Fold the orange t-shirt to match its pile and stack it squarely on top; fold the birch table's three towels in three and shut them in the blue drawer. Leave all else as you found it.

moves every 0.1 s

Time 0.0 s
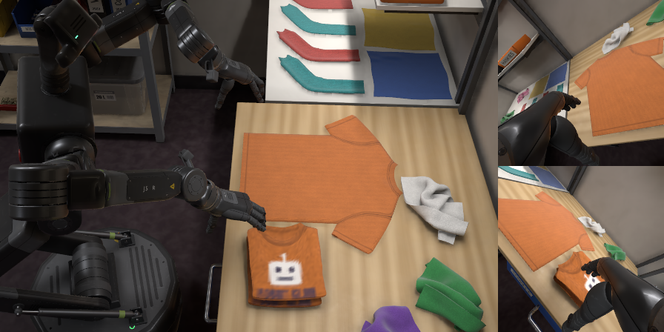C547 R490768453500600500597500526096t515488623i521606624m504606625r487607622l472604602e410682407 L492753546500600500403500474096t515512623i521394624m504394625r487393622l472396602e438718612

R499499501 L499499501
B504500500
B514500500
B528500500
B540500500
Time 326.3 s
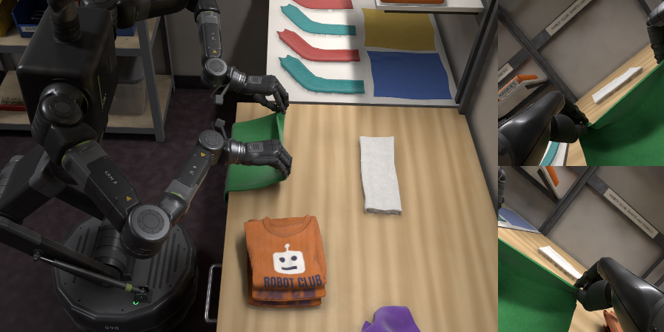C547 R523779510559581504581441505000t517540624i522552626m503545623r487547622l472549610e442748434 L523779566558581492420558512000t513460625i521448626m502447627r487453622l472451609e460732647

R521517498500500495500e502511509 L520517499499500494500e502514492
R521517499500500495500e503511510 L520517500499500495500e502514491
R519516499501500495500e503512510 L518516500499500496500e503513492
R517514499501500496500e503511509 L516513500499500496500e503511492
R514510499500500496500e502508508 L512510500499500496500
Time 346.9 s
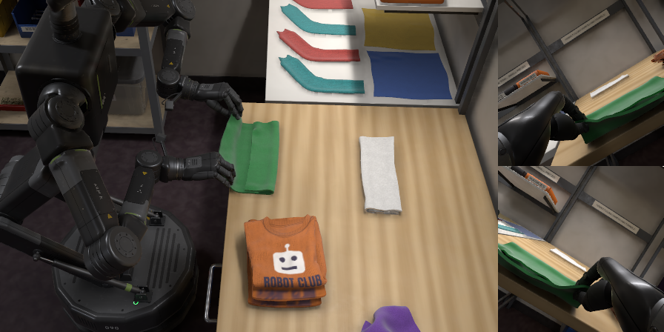C547 R485787510563576515577436499000t516538625i522550625m506550625r488547622l472549609e426755425 L489787569562576480423564506000t516459626i522448626m507445628r487453621l472451609e440754659

R511491499501500516500 L512491500501500516500
R512492499501500516500 L513491500501500516500
R512493499500500516500 L513492499501500516500
R512494499500500516500e514480501 L514494499501500516500
R512495499501500516500i496474486e513481501 L513496499501500516500
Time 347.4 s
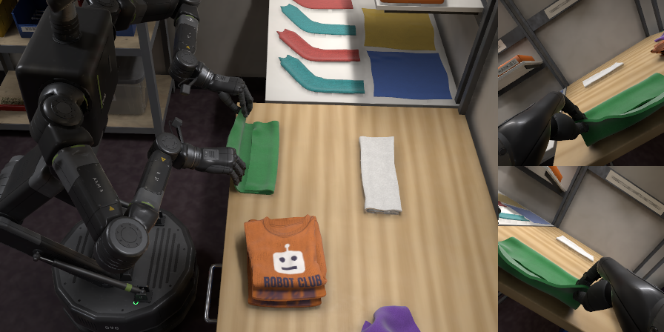C547 R490784510540590515592460499000t515538625i522549625m506550625r488547622l472549609e432747425 L495784568539590481409541507000t516459625i522448626m507444628r487453621l472451609e445745658

R512496499501500515500t506546472i496474485m500486492e512483502 L513497499500500516500
R512498499501500516500e512486503 L513499499500500516500
R512499499501500516500e512486504 L513499500501500516500
R511500499501500516500m502487493 L512500500501500516500
R511500499501500515500 L512500499501500515500
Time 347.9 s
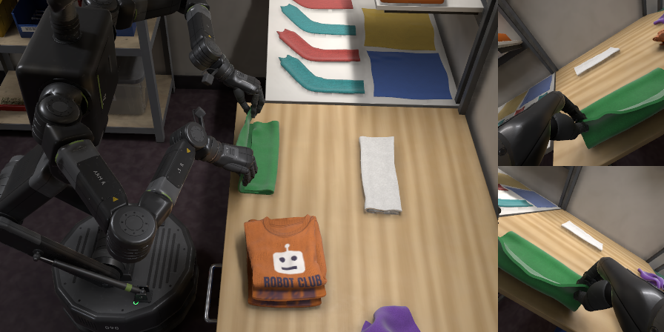C547 R496784510514598517599486499000t514539624i521550625m503549625r488547622l472549609e438739426 L500784568512598482401514507000t516458625i522448626m506445627r487453621l472451609e451738656

R511501499500500515500 L512501499501500515500
R511501499500500516500 L513501499501500516500e512488490
R511501499501500516500 L512502499500500516500
R511502499501500515500 L512502499500500515500
R511504499501500515500 L511504499501500515500
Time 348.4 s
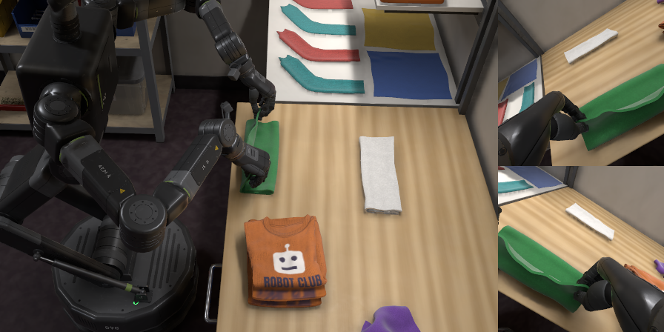C547 R501785509487597518599514499000t514538624i521549625m503549625r488547622l472549609e444736430 L506785568486597483401487507000t516458625i522448626m506446627r487453621l472451609e456734651

R511505499500500515500 L512505499501500515500
R511507499500500515500 L512507500501500516500
R510508500501500515500 L512508500500500516500
R509509500501500515500 L510508499500500514500
R508508499501500513500 L508508499501500512500
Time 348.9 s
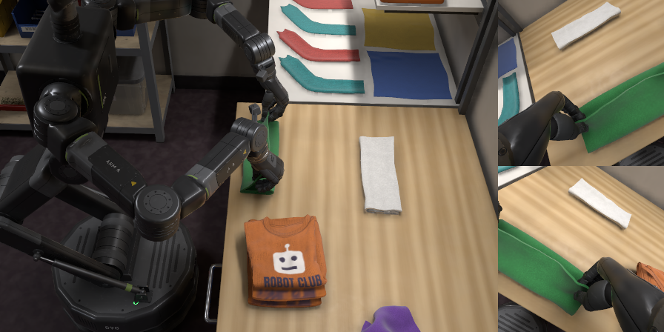C547 R505789509461590519592540500000t514538624i521549625m503549625r488547622l472549609e451736438 L511789567460590484408460507000t516458625i522448626m506446627r487453621l472451609e462734642

R506506499500500510500 L506506499501500509500
R504505500500500507500 L505505500501500507500
hold
hold
L499499500500500500500
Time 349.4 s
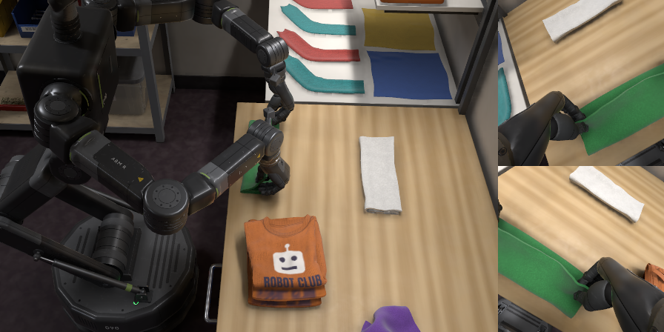C547 R507791509452585520587549500000t514538624i521549625m503549625r488547622l472549609e454737442 L513791567450586485413451507000t516458625i522448626m506446627r487453621l472451609e465735637

hold
L499499500
hold
hold
R499499499 L498499501
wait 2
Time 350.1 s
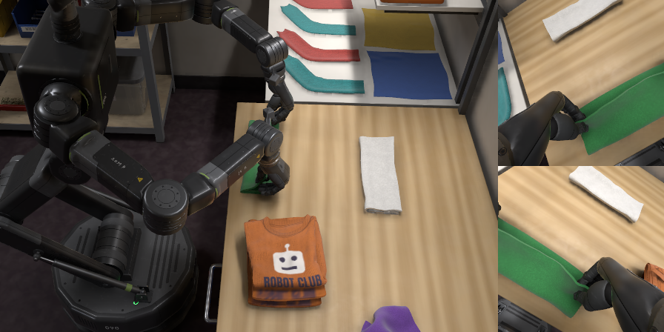C547 R507792509452585519587549500000t514538624i521549625m503549625r488547622l472549609e453737441 L513791567450586485413451507000t516458625i522448626m506446627r487453621l472451609e465735638

hold
hold
R500498500t507541476i497478488m502490494r500502500l500501500 L501498500t505458475i496525487m499513492r500499501l500498500
R502496500t504522490i499493496m501501498r499508500l499506500 L502496500t502479489i498507497m498503496r499491501l499492501
R503495500t501498499i500511500m500513500r500516500l499518501 L503495500t500505498i499492499m497492499r500487500l499486501
R503496500t500489500i499517501m499513500r500519501l501514500 L503495500t499515499i499490498m498488499r500484500l500485500
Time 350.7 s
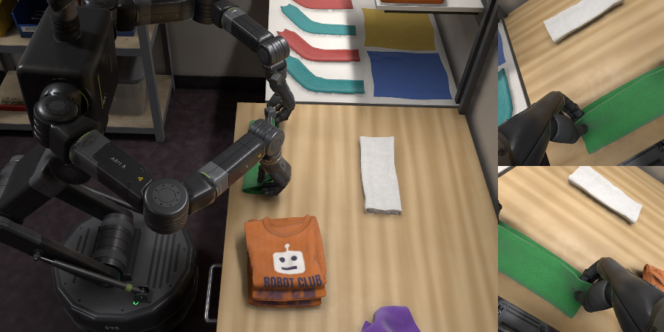C547 R508791509452585520587549500002t514539623i522555625m504557625r487558622l471561610e454737442 L514790567450586485413451507001t514460624i521444626m504442625r487443622l471441610e465735637

R502497500t501486500i499516499m500514500r500511500l501511499 L502497500t501516500i500486499m499488501
Rt500488501m500508501r500505500l501506499 Li500489500r500493500l501494499
Rt500496500i500503499m500504500 Lt500504500i500495500m500498500l501496499
Ri500499500l500502500 Li500501500m500501500
Rt500501500i500498501m500499500 Lt500499500
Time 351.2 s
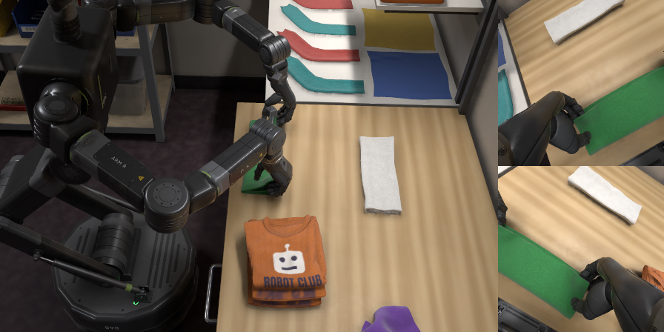C547 R509790508452585520587549500026t515527624i521567625m504567625r487567622l472569609e454736442 L515790567450586485413451507025t515474624i521433625m504433625r487433622l472431609e465734637

hold
hold
hold
R502497500500500498500 L502497500500500498500
R505495500499500495500 L505494500500500495500
R507492500499501492500e499494497 L507492500499499492500
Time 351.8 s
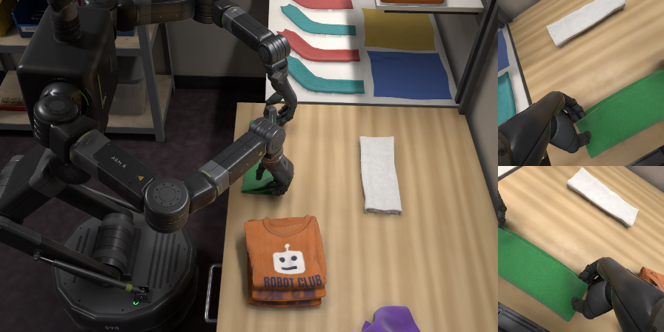C547 R510789508455587519589546500024t515527624i521566626m504566625r487567622l472569609e454736442 L516789567454588485411455507024t515473624i521434625m504434625r487433622l472431609e465734637

R507491500499501489500e498493494 L507491500500499489500
R504489501498500487500 L503490499501500487500e498492508
R499490502496500486500 L498489497503500486500
R495489504495500486500 L495489496504500485500
R493490506494500486500 L492490495504500486500
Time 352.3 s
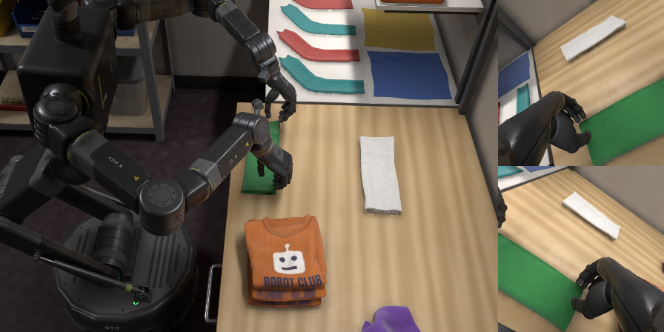C547 R512785509477596514597524497024t515527624i521566626m504566625r487567622l472569609e452733439 L518785566476596488403476505024t515473624i521434625m504434625r487433622l472431609e464731641

R491491507495500487500 L490492494504500487500
R490493508495500489500 L488493494503500488500
R490495506496500491500 L488494495503500490500
R491496505497500493500 L489495496502500493500
R494497503
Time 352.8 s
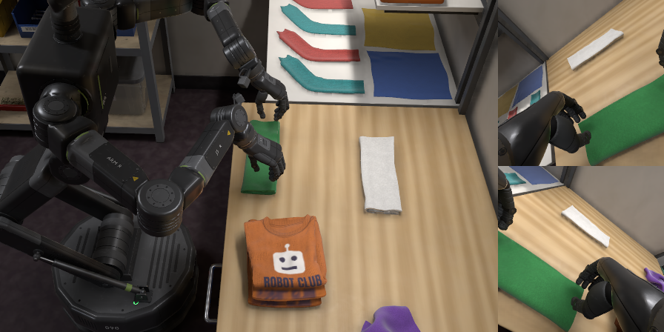C547 R509782512493600507600507496024t515527624i521566626m504566625r487567622l472569609e452733438 L513782564492599493400493504024t515473624i521434625m504434625r487433622l472431609e463730642

L497499499500500499500
hold
hold
hold
R498502501499500499500 L497502500501501499500
R497507502 L496506499502501499500
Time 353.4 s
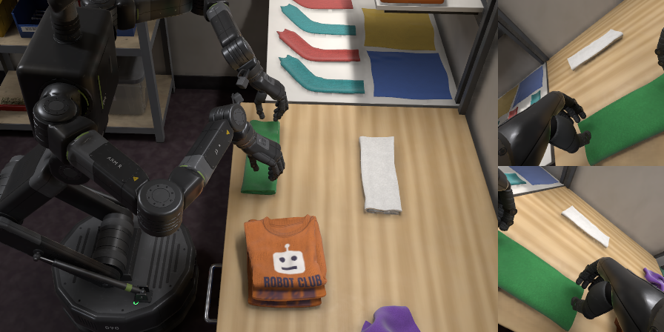C547 R508783512494600507600507496024t515527624i521566626m504566625r487567622l472569609e452733438 L513783563493600493400493505024t515473624i521434625m504434625r487433622l472431609e463730642

R495512504498501498500 L495512498502501498500
R495515504497502497500 L494515497503501497500
R495516505496502496500 L493517498503502496500
R495516505496501497500 L493516498503502496500
R495513504497501497500 L494514498503502497500
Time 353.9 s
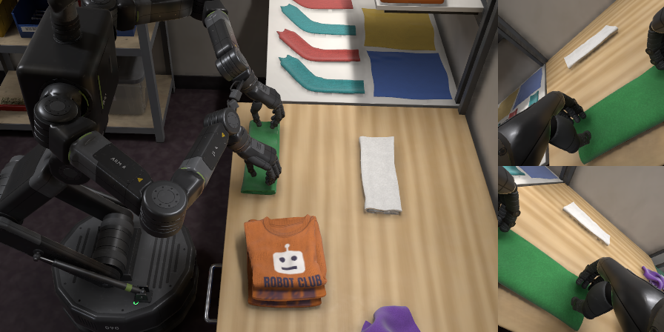C547 R507790514498600502600502493024t515527624i521566626m504566625r487567622l472569609e453737440 L511790563498600498400498507024t515473624i521434625m504434625r487433622l472431609e463734641

R496510503 L495510498502501498500
hold
R499501500
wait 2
R499499500499500500500 L499500500
R499500500 L499502500
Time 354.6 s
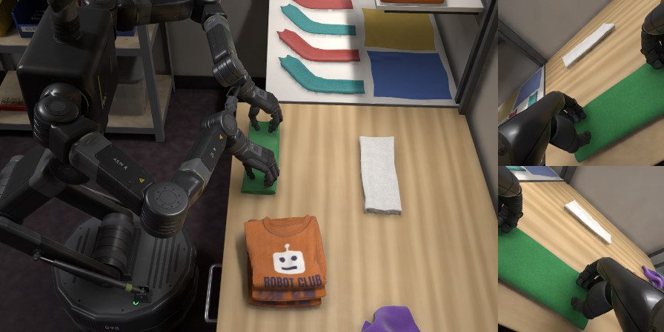C547 R506793514500600500600500493024t515527624i521566626m504566625r487567622l472569609e453739441 L510793562500600500400500508024t515473624i521434625m504434625r487433622l472431609e463736640

R499501501 L499503500
L499502500
R499500500 L499502500
R499500500
L499501500
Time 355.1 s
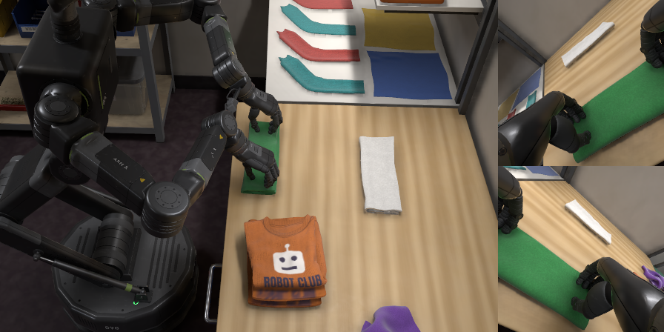C547 R506794515500600500600500493024t515527624i521566626m504566625r487567622l472569609e453739442 L510795562500600500400500508024t515473624i521434625m504434625r487433622l472431609e463737640

hold
hold
Li500499500
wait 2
R501499499 L501500500i500500501m500499500
R505499498i501500500 L505500499
R512499496 L511499497
R518500495 L517499495i500499500
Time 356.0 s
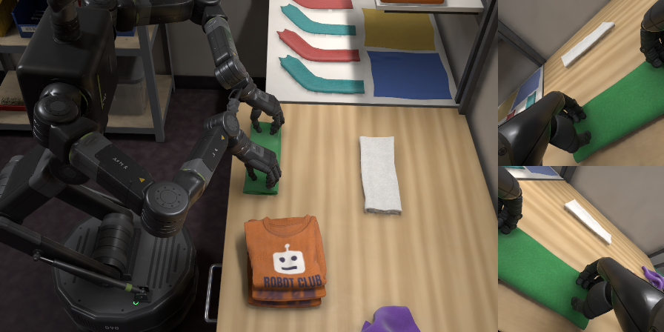C547 R508794514500600500600500493024t515527624i521566625m504566625r487567622l472569609e453739442 L512795561500600500400500508024t515473624i521434626m504434625r487433622l472431609e464737639

R524500493m500501500 L524500493500499500500t500499501
R530499491500499499500i500501500 L530500491
R536499489 L534499490i500498500
R539499489 L537499489500499499500
R540499488t500501501 L538500489m501499500
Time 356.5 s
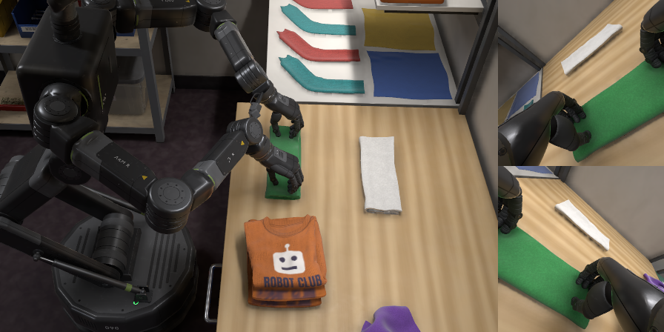C547 R524794510500600500600500494024t515527624i521566625m504566625r487567622l472569609e455739445 L527795557499600500400499507023t515472625i521434625m504434625r487433622l472431609e468737630

R540499488500499500500i499501500 L539500488500499499500t499500499
R540499488 L538499489
R539499488500499499500 L537499489500499499500m500499500
R537499489 L536500490
R535499490t500500499 L534499490
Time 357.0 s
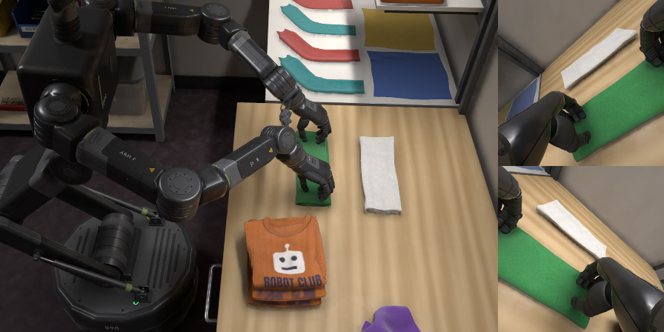C547 R542794504499600500600501495024t515528625i521566625m504566625r487567622l472569609e460738452 L545795552499600501400499506024t515472624i521434625m505434625r487433622l472431609e472738614

R532499491 L530499492500499499500m499499501
R526499492500499499500 L525500493
R520499494 L520499494t501500500
R515499495i501500500 L514499496
R509499497 L508500498
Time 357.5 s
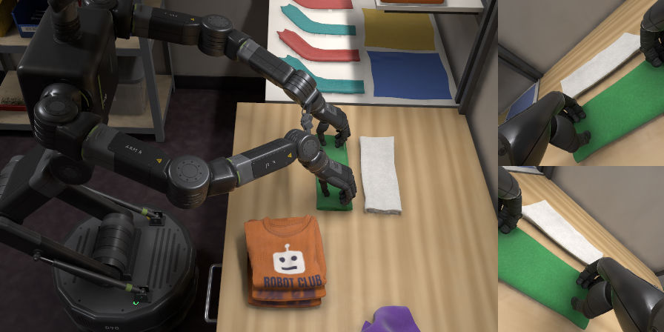C547 R557794500499600500600501496024t515527624i521566625m504566625r487567622l472569609e464738461 L559795548500600501400499505024t515473624i521434625m504433625r487433622l472431609e473737599

Rm499501501 L503500500
hold
hold
R499493501t500494500i500507500m500507500r500506500l500506500 L499492501t500506500i500493501m500494501r500495500l500495500
R498485501t500492500i500508501m500508500 L499484501t500507500i500492501m500493501
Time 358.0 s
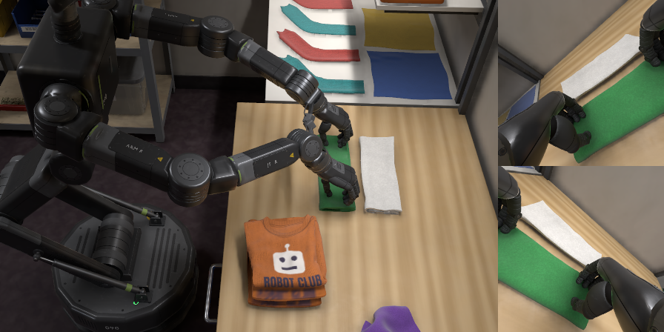C547 R558793500500600500600500496030t515525624i521570625m503570626r487570622l472572609e464738462 L560793547500600501400500505030t515475624i521430626m504431626r487431622l472428609e473737598

R497475501500500499500i499507500m501507500 L497475501t500507500i500493500m500493500
R495469500500499498500t500498500i500501500m501501500 L495470500499500499500t500502500i500500499m500499499
R489464496501496496500 L492468496499500497500t500499500
R483463491501494494500t500501500e487487468 L489469492500501495500i500502500m500502500
R477464485502493492500i500499500m500499500e480488459 L485471486500501494500
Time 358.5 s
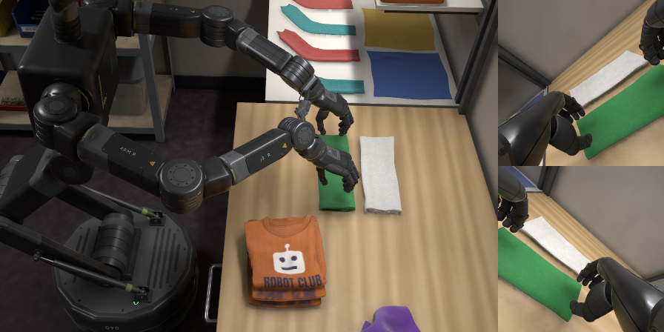C547 R554777497507600501600493502037t515521624i521573625m504573626r487573622l472575609e461732452 L557779545505600500400505505035t515478624i521428625m504428625r487428622l472426609e474731603

R474465483502492492500 L483472483499501494500
R472469481502492492500 L482477482499501494500e501490505
R472471482502492491500 L483479483499502494500
R471472482502491490500 L482481483499502493500
R471473482502490490500 L482482483499502492500
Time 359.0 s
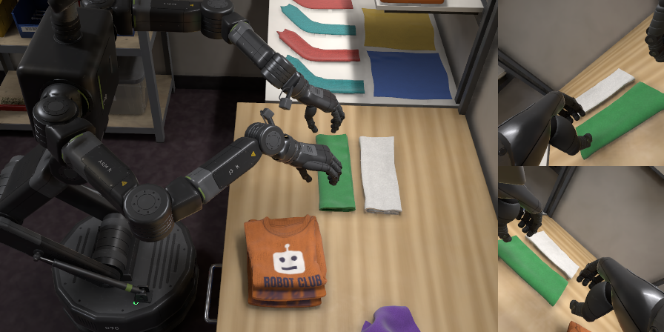C547 R541762488523597506596476515037t515521624i521572625m504573626r487573622l472575609e447729432 L549769536517599498402517508034t515478624i521428626m504429625r487428622l472426609e475727607

R470474481502490490500 L481483483499502492500
R470475480502490490500 L481484482499502492500
R469476479502490489500 L480485481499501492500
R469478479503490489500 L480487480499501492500
R470480480503491490500 L481489481499502493500e501496491
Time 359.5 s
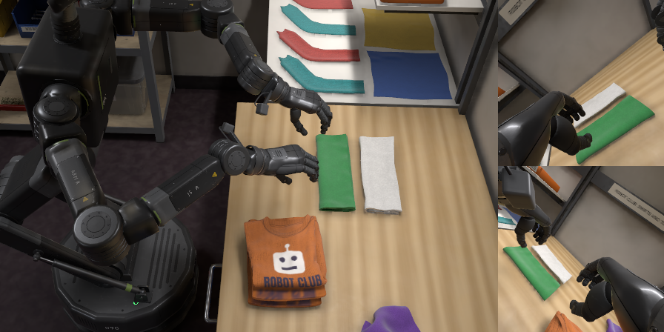C547 R526750477539591515586458530037t515521624i521572625m504573626r487573622l472575609e426727416 L540761525531595496405531510034t515478624i521428626m504429625r487428622l472426609e475726606

R472483482502492491500 L482492483500502494500
R478487486501493493500 L486494487500501495500
R484491490501495495500 L490496491499501496500
R491495495 L494498496
L497499499
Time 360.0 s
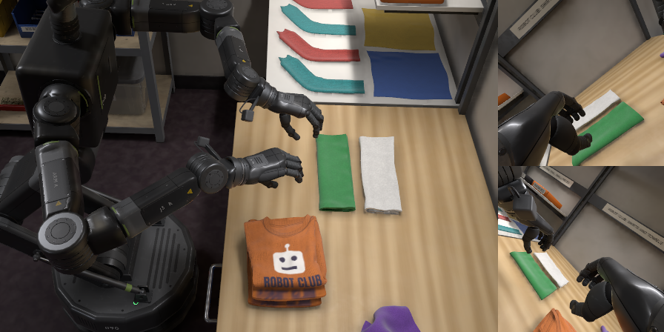C547 R518746471546586521579450536037t515521624i521572625m504573626r487573622l472575609e412725410 L535759520537593495408537511034t515478624i521428626m504429625r487428622l472426609e475725603

L499499501500500500500
hold
R499498501
B502498498
B508493491
B517485482
